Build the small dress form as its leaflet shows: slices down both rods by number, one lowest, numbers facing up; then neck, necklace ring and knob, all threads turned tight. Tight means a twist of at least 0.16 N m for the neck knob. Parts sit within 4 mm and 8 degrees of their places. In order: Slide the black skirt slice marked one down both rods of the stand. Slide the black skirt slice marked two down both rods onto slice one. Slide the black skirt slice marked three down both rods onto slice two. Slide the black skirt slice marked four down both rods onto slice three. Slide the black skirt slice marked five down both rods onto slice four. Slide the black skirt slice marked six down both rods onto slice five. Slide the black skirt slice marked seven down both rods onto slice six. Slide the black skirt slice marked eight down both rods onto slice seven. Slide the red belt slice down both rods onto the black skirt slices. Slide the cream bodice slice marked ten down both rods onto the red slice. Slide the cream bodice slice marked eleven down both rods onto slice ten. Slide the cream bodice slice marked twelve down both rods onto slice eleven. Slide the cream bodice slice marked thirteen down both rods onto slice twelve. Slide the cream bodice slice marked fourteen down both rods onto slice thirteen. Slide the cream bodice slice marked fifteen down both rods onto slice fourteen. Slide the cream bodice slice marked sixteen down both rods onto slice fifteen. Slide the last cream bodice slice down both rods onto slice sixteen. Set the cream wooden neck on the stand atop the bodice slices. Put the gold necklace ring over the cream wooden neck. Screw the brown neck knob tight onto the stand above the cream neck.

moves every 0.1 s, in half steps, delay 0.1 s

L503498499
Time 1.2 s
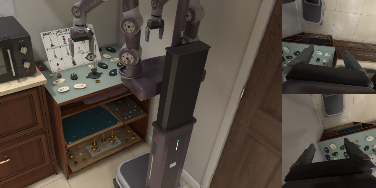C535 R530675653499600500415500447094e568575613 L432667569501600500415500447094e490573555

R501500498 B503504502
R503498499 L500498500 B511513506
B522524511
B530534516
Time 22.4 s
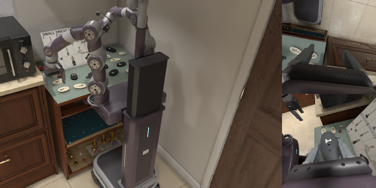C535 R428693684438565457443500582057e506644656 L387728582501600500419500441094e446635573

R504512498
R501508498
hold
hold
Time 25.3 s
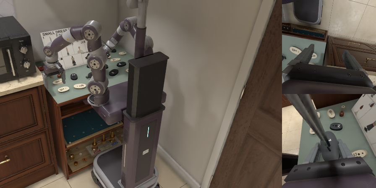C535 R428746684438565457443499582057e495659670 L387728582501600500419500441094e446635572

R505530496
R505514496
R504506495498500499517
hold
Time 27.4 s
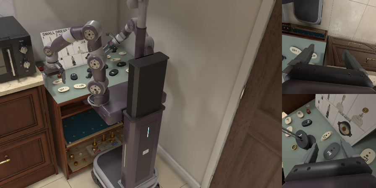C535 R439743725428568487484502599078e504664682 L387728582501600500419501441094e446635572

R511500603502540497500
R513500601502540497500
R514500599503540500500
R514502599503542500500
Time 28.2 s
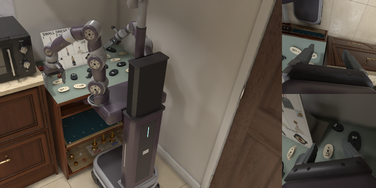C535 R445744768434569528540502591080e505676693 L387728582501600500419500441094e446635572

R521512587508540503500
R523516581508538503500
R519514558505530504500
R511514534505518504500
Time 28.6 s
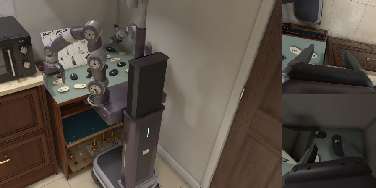C535 R449746787443567548564500577080e504685698 L387728582501600500419500441094e446635572

R509530525503514502500
R508544522504514501500
R505532514
R502512504502504501500
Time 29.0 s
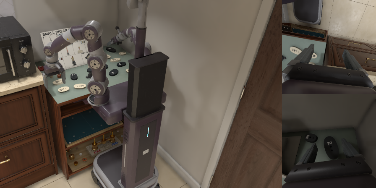C535 R452752794448565555573500569080e504692700 L388728582501600500419500441094e446635572

hold
hold
hold
hold
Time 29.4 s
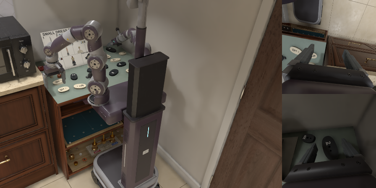C535 R452754794448564557574500567080e503693700 L387728582501600500419500441094e446635572

hold
hold
R500496497
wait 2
R500498497
hold
R500500500
R496514502
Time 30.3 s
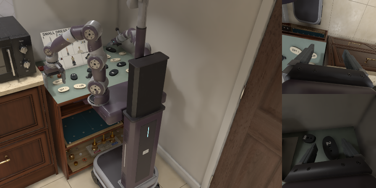C535 R451754794448564557574500567080e503693700 L387728582501600500419500441094e446635572

R492528507
R488536509
R489536507
R495528504
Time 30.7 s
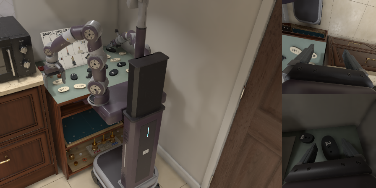C535 R450759796448564557574500567080e502700701 L387728582501600500419500441094e446635572

R499518502
R500508500
hold
hold
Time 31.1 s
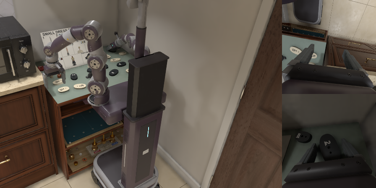C535 R449764797448564557574500567080e502705702 L388728582501600500419500441094e446635572

R501498496500500500460
R502498497500500500460
R501496498500500500460
hold
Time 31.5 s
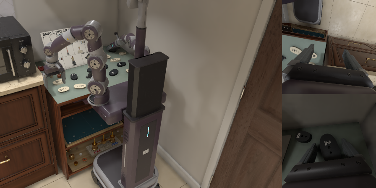C535 R449764796448564557574500567080e502705702 L387728582501600500419500441094e446635572

hold
hold
R501498498501500498460
R501498498501500498490
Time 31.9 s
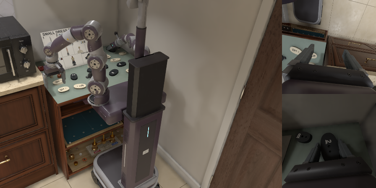C535 R449764796448564557574500567057e502705702 L387728582501600500419500441094e446635572

R501498496500500500490
R502498497500500500490
R501498498
hold
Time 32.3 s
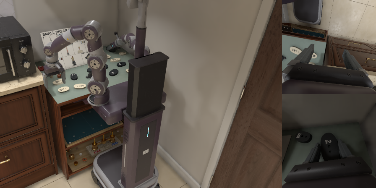C535 R449764796448564557574500567057e501705702 L387728582501600500419500441094e446635572

hold
hold
hold
R501478498 L504504505497506500500
R501456496500498500500 L507510513496514499500
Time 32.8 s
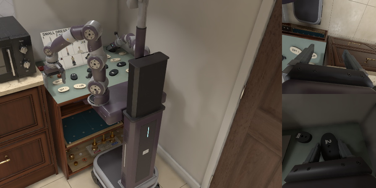C535 R449764796449564557574500567057e501705702 L387728582501600499419500441094e446635572

R495434481498492499500 L512514520494522501500
R489426461497484498500 L516516525493526499500
R483418441497474498500 L518520532491530498500
R479420426494468498500 L519522535491534498500
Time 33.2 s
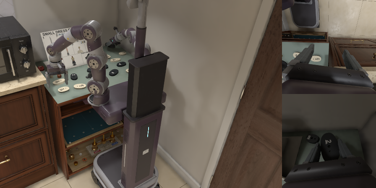C535 R447750792445565552568499573057e502694700 L390731587500600494410498456094e445635573

R479420416494466498500 L520524536490536500500
R480426411495464496500 L520524536490534500500
R481428407497464498500 L520524536491534498500
R482432405496464499500 L520522536491536498500
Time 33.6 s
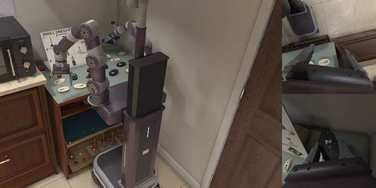C535 R443734774436568536549499587057e504676693 L394737595498599485402496481094e442635577

R482432402496464499500 L520522536491536498500
R482434402497464500500 L521524534493534499500
R480436401497464500500 L520524536493534499500
R479438400496464502500 L522524537490536500500
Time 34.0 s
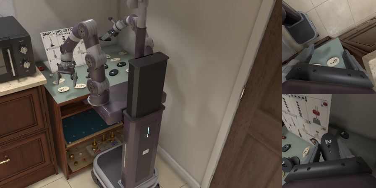C535 R439721754429568519526500597057e505663684 L398742603494598479400496507094e439636582

R480440401496464502500 L521524534490536500500
R482442400499464502500 L521524534493534499500
R483442398499464502500 L522524537493534499500
R483442398499464502500 L520522533493534499500
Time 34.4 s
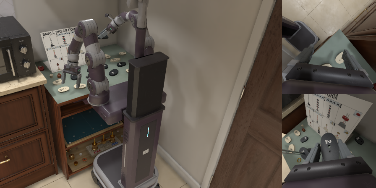C535 R434709733426568500501501600057e506654674 L403747611488596474406497533094e437638589

R486442398498464503500 L514516524493526499500
R486444398498464503500 L511510516496516499500
R487444396500464503500 L511510516497514500500
R487446393500464503500 L512512517497518500500
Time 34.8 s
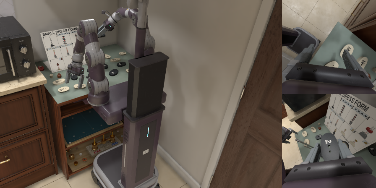C535 R431697712428567482476501597057e507648665 L405751616483594472413499549094e437641596

R488452395498464503500 L509508512497514500500
R490456399498464503500
R493470424499472502500
R495488451499482502500
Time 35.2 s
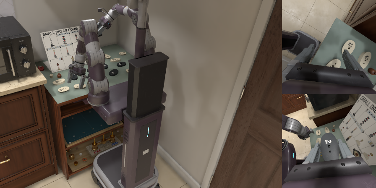C535 R428688691433566465453500588057e507643657 L407752619481594471417500556094e437642599

R497516468499488502500
R500534474499490502500
R501526483
hold
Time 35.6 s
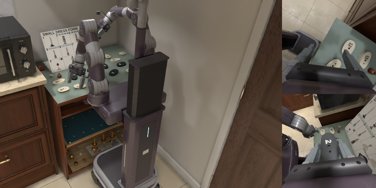C535 R428692684436565458445500584057e507643655 L407752619481594471417500556094e437642599

hold
hold
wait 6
R501498496 L501498498
R501500493
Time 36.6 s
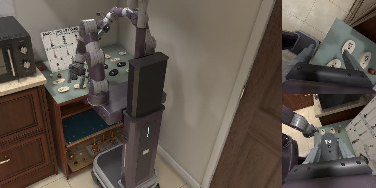C535 R428692684436565458445500584057e507643655 L407752619481594471417500556094e437642599

R499502494
R500506497
R501512498
R503514500
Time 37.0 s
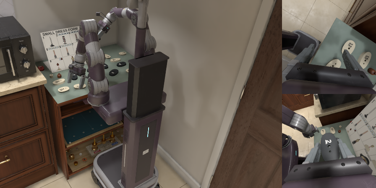C535 R427693683436565458445500584057e507643655 L407752619481594472417500556094e437642599

hold
R502500497
hold
hold
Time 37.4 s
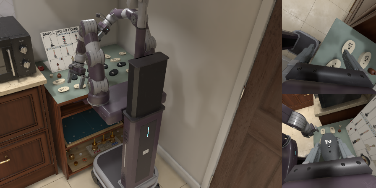C535 R427695683436565458445500584057e506643655 L407752619481594471417500556094e437642599

R501510498
R501524498
R502534497
R502542497498500499500
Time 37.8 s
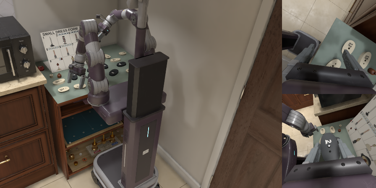C535 R427697683436565459445500584057e506644655 L407752618481594472417500556094e437642599

R502548497
R502558497
R502568497
R504576495
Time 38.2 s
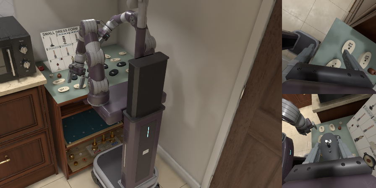C535 R427709683436565458445500584057e504646658 L407752619481594471417500556094e437642599

R504580495e478518528 Le500500500
R504584495
R504584495
R504582495
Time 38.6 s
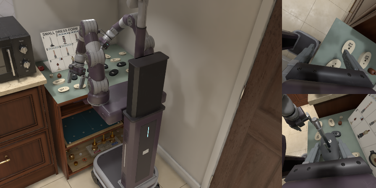C535 R427726684436565458445500584057e500650663 L407752619481594472417500556094e437642599

R504582495
R505580494
R505562494
R503542492
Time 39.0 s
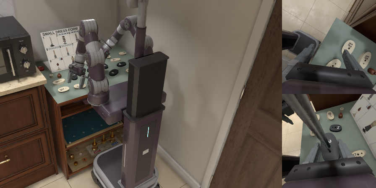C535 R427743684436565459445500584057e495658670 L407752619481594472417500556094e437642599

R503524492
R503512492498498499517
hold
R502500497
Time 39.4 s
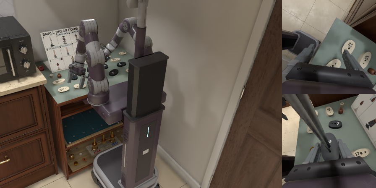C535 R427750683436565459445500584069e493661672 L407752619481594471417500556094e437642599

hold
hold
L501498498
hold
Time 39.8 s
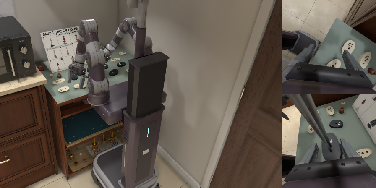C535 R428750683437565458445501583074e493661672 L407752619481594471417500556094e437642599

hold
hold
R512486507 L502498497
R526472515
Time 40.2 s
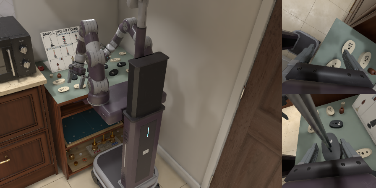C535 R428750683437565458445501583074e493661672 L407752618481594471417500556094e437642599

R539456525
R547446531500500503500 L501498498
R552436538
R552426540
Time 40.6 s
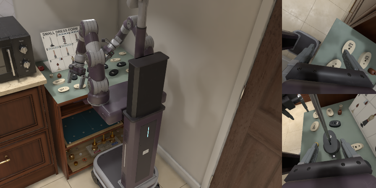C535 R436740690436565458445500584074e500657672 L407752618481594471417500556094e437641599

R551420542498500499500
R550420544
R548420542500502500500
R549418541
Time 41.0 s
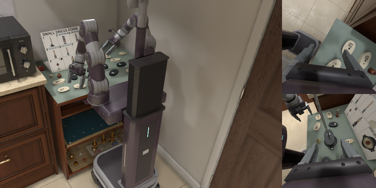C535 R447724699436564459446500584074e508651670 L407752618481594471417500556094e437641599

R551416539
R551418539498500499500
R550420536
R549422535501502498500
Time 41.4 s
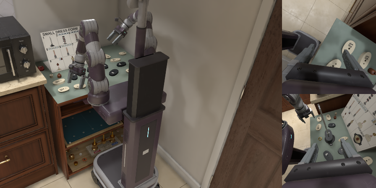C535 R458706708435565460447500585074e515648669 L407752618481594472417500556094e437641599

R536442523
R525462514
R523464513
R528456516 L502498501
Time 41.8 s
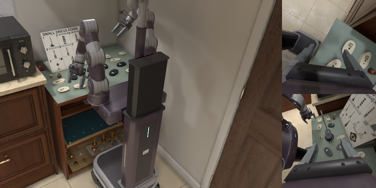C535 R465695713435565461448500585074e518647670 L407752618481594472417500556094e437641599

R520468510500500500500 L509496512502506501500
L516496525500514503500
L525494540500522503500
L532492550501526506500
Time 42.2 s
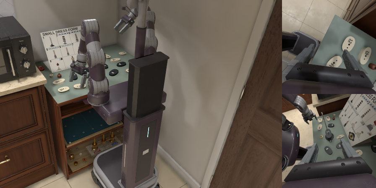C535 R469690715435566461448500585074e520648671 L409751622478594473421499561094e439642599

L539488558501530506500
L545488563501534506500
L547488567502536507500
L547488570501536508500
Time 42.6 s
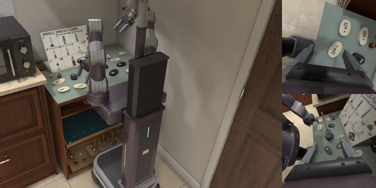C535 R468690715435565461448500585074e520648671 L418749635467592479438496578094e445642603

L546488568502536507500
L547488570502536507500
L547488570504536508500
L546488571503536510482
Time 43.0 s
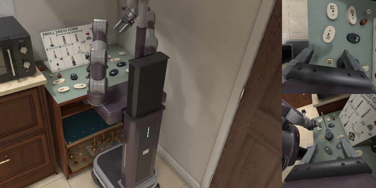C535 R468690715435565461448500585074e520648671 L428747651458590490461492592094e451644608

L543488572503536510500
L541490575503536510500
L537490577503536510500
L533490579504536511500
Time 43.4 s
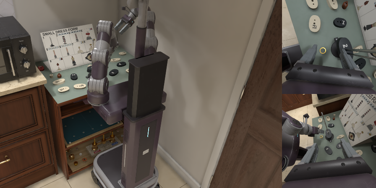C535 R469690715435565461448500585074e520648671 L437745667450586503487489599076e458647614

L527488579503534512500
L520488582502534514500
L513488584503534515500
L509490583503534515500
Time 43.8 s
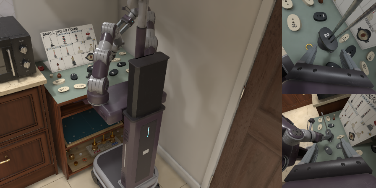C535 R469690715435565461448500585074e520648671 L443743684445582516513489599076e463652620

L505492582502536517500
L503494578504534518500
L499500576504534518500
L495510572504534518500
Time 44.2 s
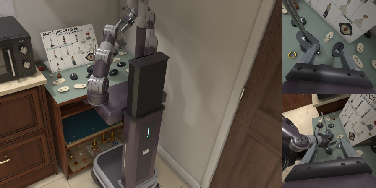C535 R469690715435565461448500585074e520648671 L444742702441574531537491592076e465659627

L492520569502534520500
R500498497 L490528565501532518500
L490524545501524511500
L492520527502514507500
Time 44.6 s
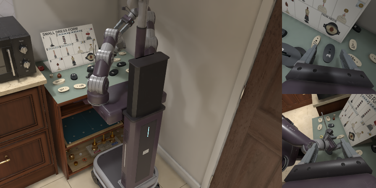C535 R469690715435565461448500585074e520648671 L443747716441567545558498581076e466667634

L494530518501512506500
L495544516501510506500
L497534510
L498512503502504501500
